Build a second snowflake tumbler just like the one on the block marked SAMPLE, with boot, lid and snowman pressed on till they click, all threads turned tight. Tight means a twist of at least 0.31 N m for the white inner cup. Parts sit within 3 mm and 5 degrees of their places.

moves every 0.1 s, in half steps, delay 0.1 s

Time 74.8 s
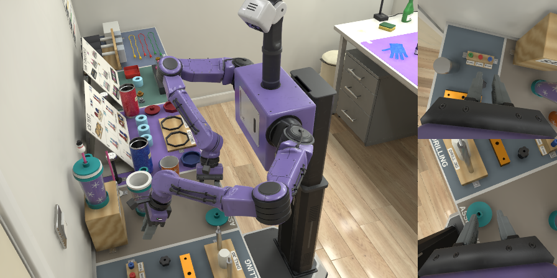C538 R484778516496591458401492493042e450689604 L433759464459591489473500596024e527692431

R519538487501482490500 L500500500
R505526497501492496500
R503516500
R500508500
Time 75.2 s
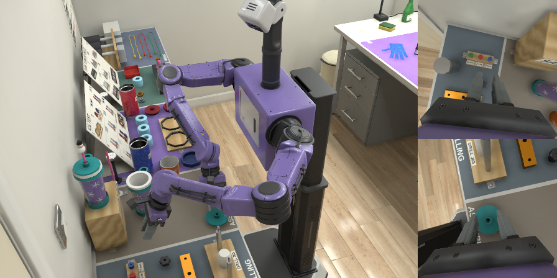C538 R489785512509591459402500478042e450695600 L433759464460591489473500596024e527692431

R500506500
hold
hold
hold
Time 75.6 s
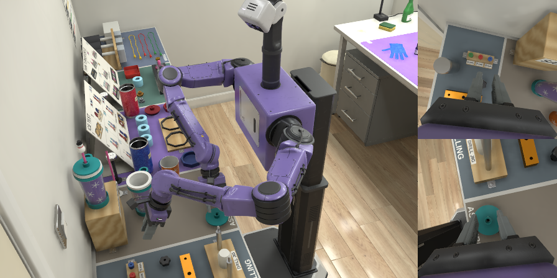C538 R489786512509591459402500478042e450696600 L433759464460591489473500596024e527692431

R502518504498498499500
R505534507500496497500
R505548507
R502544504
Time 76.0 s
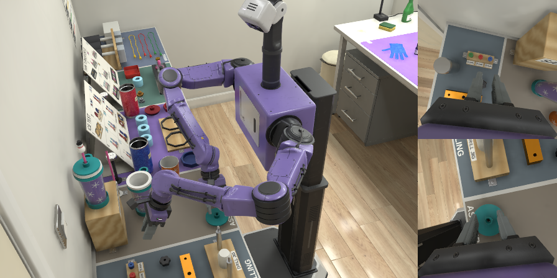C538 R490790513511591459403501476042e450698600 L433759464460591489473500596024e527692431

R502536501
R500524500
R500514500
R499508502
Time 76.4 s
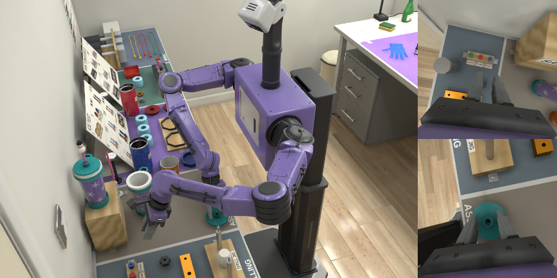C538 R490796513511591459403501476042e450702599 L433759464460591489473500596024e527692431

R500506500
R500502500
hold
R500500500500498500460
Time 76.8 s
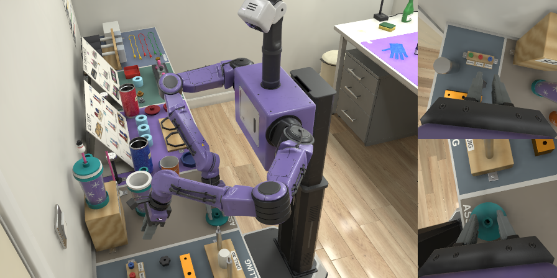C538 R490797513511591459403501476042e450703599 L433759464460591489473500596024e527692431

R500500500500498500460
R500500500500500500478
hold
hold
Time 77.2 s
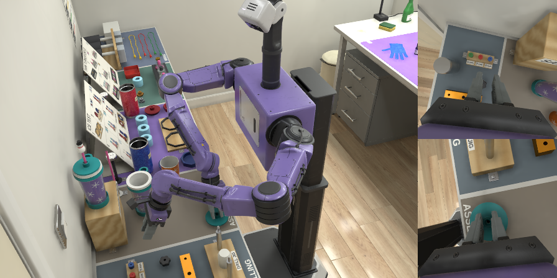C538 R490797513511591459403501476021e450703599 L433759464460591489473500596024e527692431

hold
R499476502500504500500
R496450502500508500500
R482414503499518502500
R466396506500526500500
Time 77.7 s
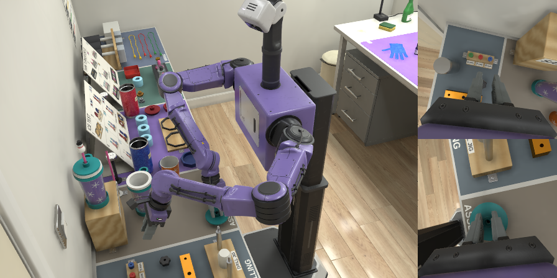C538 R490793513510591459402501478021e450701600 L433759464460591489473500596024e527692431

R443390512500536500500
R425396518501542498500
R411402522500546500500
R403408523501548498500
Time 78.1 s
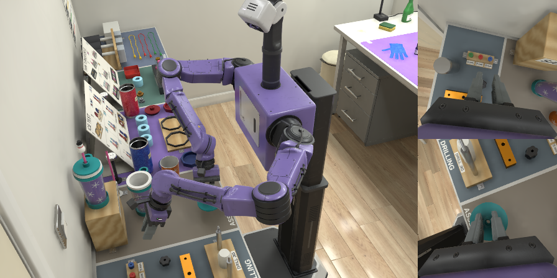C538 R481775515502590457400501497021e450690608 L433759464460591489473500596024e527692431

R399412524500548500500
R394418523501550498500
R389428527500550500500
R382436529500550500500
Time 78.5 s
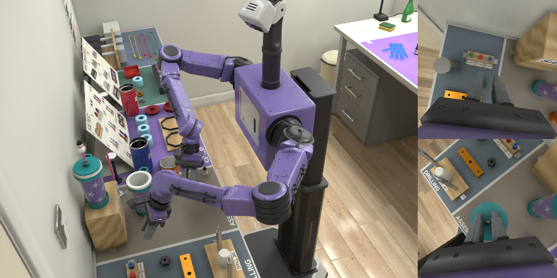C538 R464759519490590458403501526021e451682619 L433759464460591489473500596024e527692431

R376450532502550501500
R374460532503548500500
R379472532503546500500
R390480528500540500500
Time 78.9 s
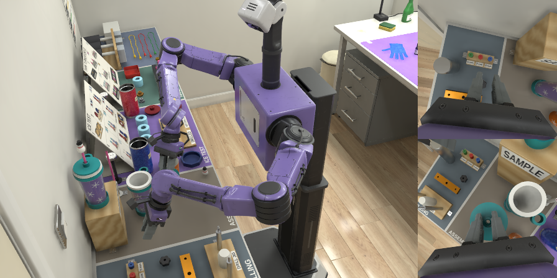C538 R443750524479591464416502554021e453678625 L433759465460591489473500596024e527692431

R420494521499532502500
R447508513499522502500
R476516506
R490514502502506501500
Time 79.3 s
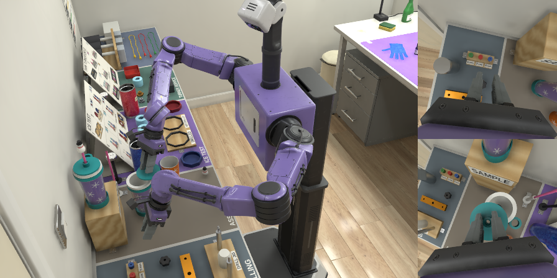C538 R427748528472591469429502570021e453678626 L433759464460591489473500596024e527692431

R499510502
R500506500
hold
hold
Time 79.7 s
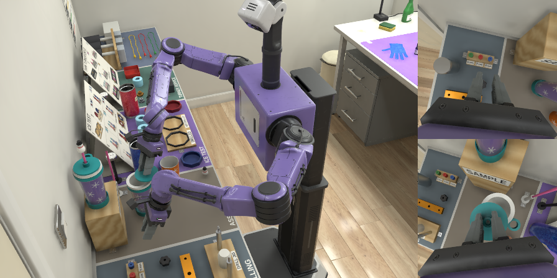C538 R426750529471591470431501572021e452679626 L433759464460591489473500596024e527692431

hold
R485504503
R469510503
R456516505
R456520505
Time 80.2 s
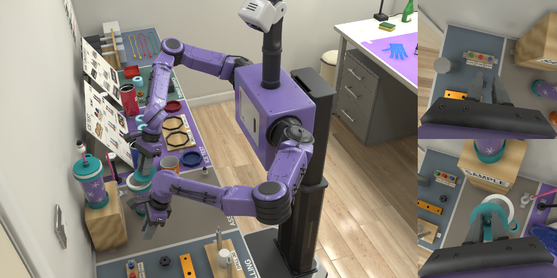C538 R423751529471591470431501572021e452680625 L433759464459591489473500596024e527692431

R468522504
R483526501
R497528500
R500528500
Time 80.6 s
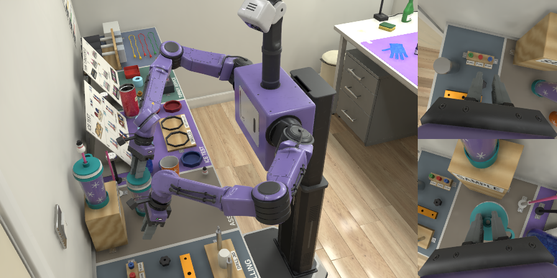C538 R417755529471591470431501572021e451682625 L433759464460591489473500596024e527692431

R502524501
R502522501
R502516501
R500510500
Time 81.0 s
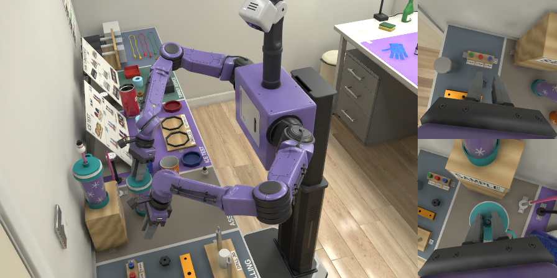C538 R417757529470590470431501572021e451684624 L433758465459591488473500596024e527692431

R500506500
R500504500
hold
hold
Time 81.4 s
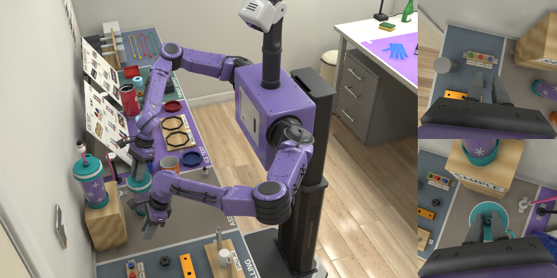C538 R417757529470591470431501572021e451684624 L433759464460591489473500596024e527692431

R500500500500500500500
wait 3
R500500500500500500521
hold
hold
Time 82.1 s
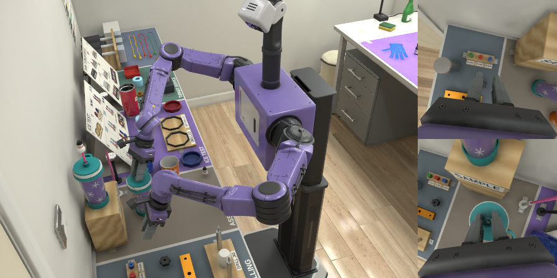C538 R417757529470591470431501572036e451684625 L433759464460591489473500596024e527692431

hold
R500498500
R502482501501502498500
R500460503501504498500
R489428509501508496500
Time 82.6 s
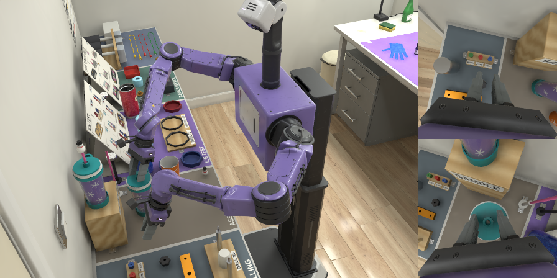C538 R417756529470591470431501572042e451683624 L433759464460591489473500596024e527692431

R474406522504514495500
R446410543505520494500
R423428561506524492492
R404452574508526491500
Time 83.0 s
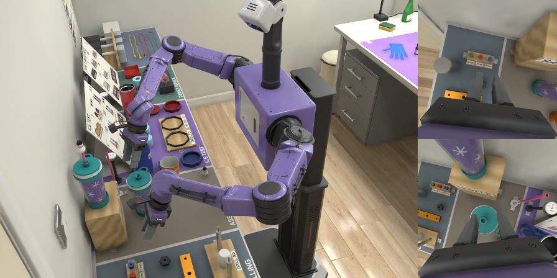C538 R411741534470592475438501578042e453677626 L433759464459591489473500596024e527692431

R398460578508528491500
R402470577508528491500
R410476570506526492500
R435496553505520494500
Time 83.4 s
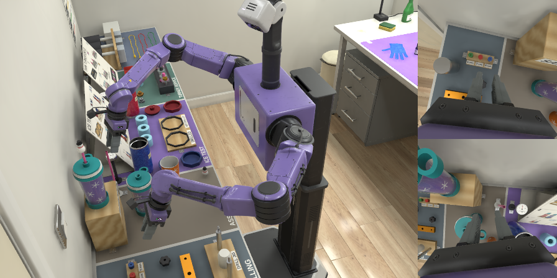C538 R394734548473595483452501587034e454675627 L433759465460591488473500596024e527692431

R459516533504514495500
R483526514
R493522505
R500512500
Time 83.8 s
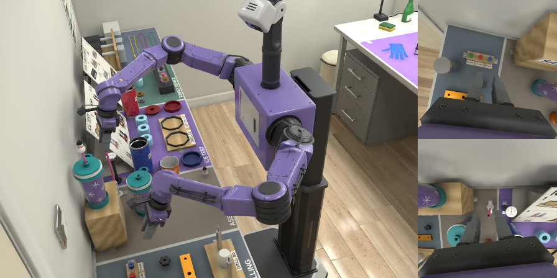C538 R387736553475596487459501591034e453677626 L433759464460591488473500596024e527692431

hold
R500504500
R500502500
hold
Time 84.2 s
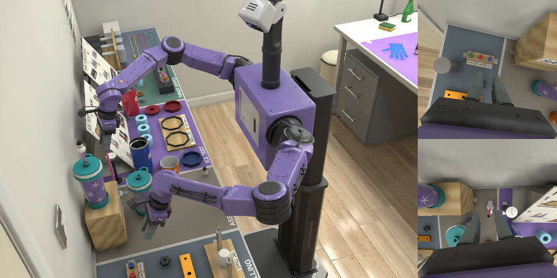C538 R387738553474596488459501591034e453678626 L433759464460591489473500596024e527692431

hold
R499518502502502501500
R500538503
R500554503502502501500
R499550502
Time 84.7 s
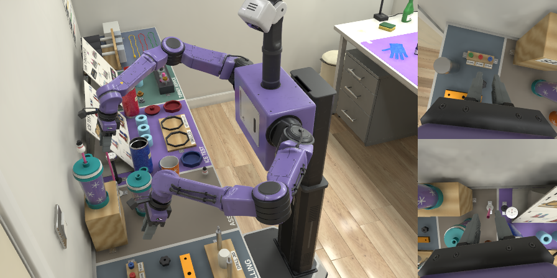C538 R387740553474596488459500591034e452679625 L433759464459591489473500596024e527692431

R499540502
R500526500
R502516501
hold
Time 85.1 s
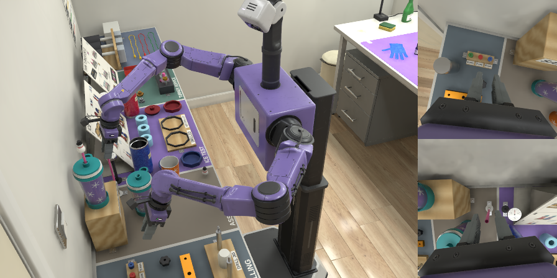C538 R386748554473596489460500592034e451682626 L433759464460591489473500596024e527692431

R500504500
hold
R500500500500500500466
R500500500
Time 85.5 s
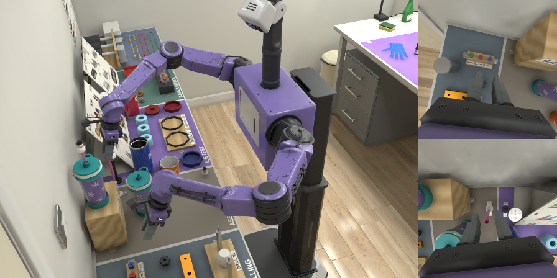C538 R386749554473596489460500592034e451682626 L433759464460591489473500596024e527692431

hold
hold
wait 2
R500476500
R500448500500498500500
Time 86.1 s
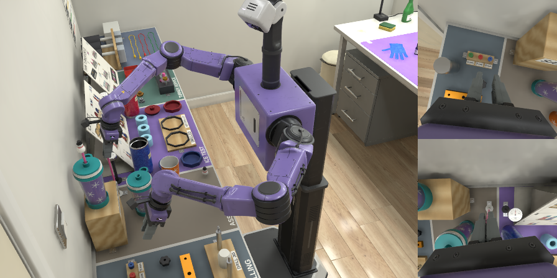C538 R386749554473596489460500592007e451682626 L433759464460591489473500596024e527692431

R501408498499496502500
R503386500500492500500
R503370500500492500500
R505366497500492500500
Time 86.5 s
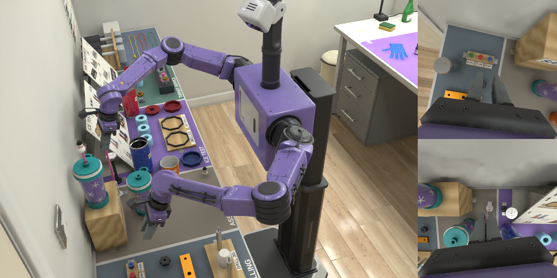C538 R386736554473596488458500591007e453677626 L433759464460591489473500596024e527692431

R512368489500490500500
R528374479500488500500
R552396463501482498500
R578422445501480498500
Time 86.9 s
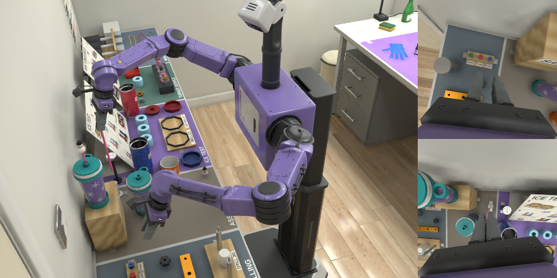C538 R388713552474596486452500588007e457668624 L433759464460591488473500596024e527692431

R595446431501476498500
R603460424500476500500
R601470426500476500500
R593476432500478500500
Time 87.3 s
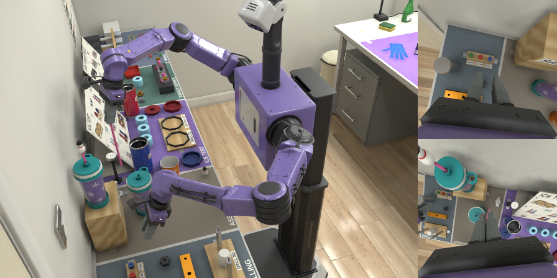C538 R403701541476596483441500581007e460661621 L433759464460591489473500596024e527692431

R571490450501482498500
R548502467498488499500
R524512484498494499500
R509514495
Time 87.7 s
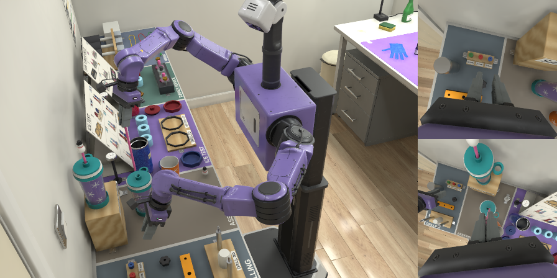C538 R417699531478596481432499573006e462659618 L433759464460591489473500596024e527692431

R500510500
R499506502
R500504500
hold
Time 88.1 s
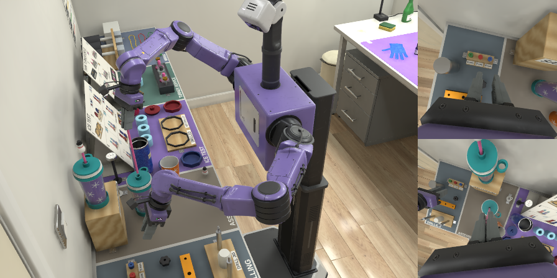C538 R418701531479596480431500573007e462659618 L433759465460591488473500596024e527692431

hold
R499500502500498500500
hold
hold
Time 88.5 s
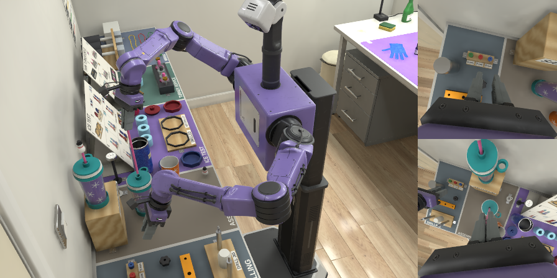C538 R418701530479596480431500573007e462660618 L433759464460591489473500596024e527692431

R502512501
R500526503
R500538503
R499544502
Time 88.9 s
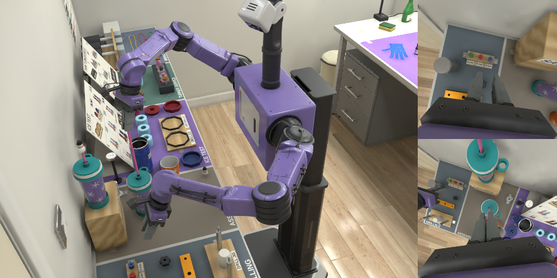C538 R418703531479596480431500572007e461660619 L433759464460591489473500596024e527692431

R500558500
R499578502
R500598500
R499610502
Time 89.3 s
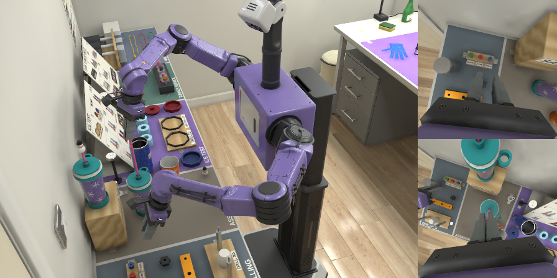C538 R418713531479596480431500572006e459664621 L433759464460591489473500596024e527692431

R500616500
R500614503
R502598501
R502580501
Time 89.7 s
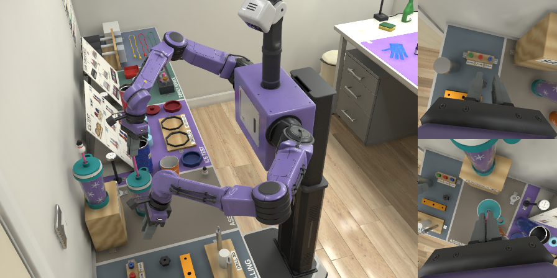C538 R418732531479596480431500572007e455672621 L433759464460591489473500596024e527692431

R502558501
R502542501
R499524502
R500516500
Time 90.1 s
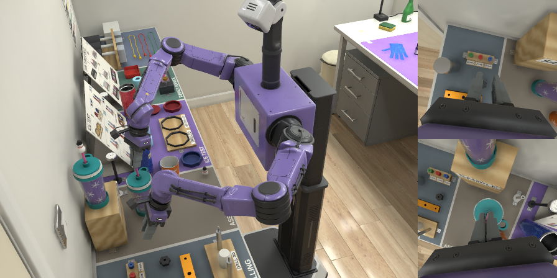C538 R418744531479596480431500572007e453677621 L433759464460591489473500596024e527692431

hold
hold
hold
R499500502500500500527 L506504524500510500522
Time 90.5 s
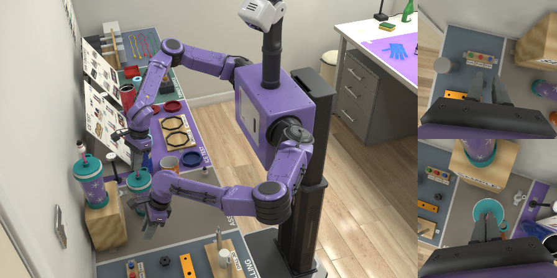C538 R418746531479596480431500572007e452678621 L433759464460591489473500596024e527692431

L516508550500520500500
L529514584500536500500
L538518607500546500500
L543520623502552501500
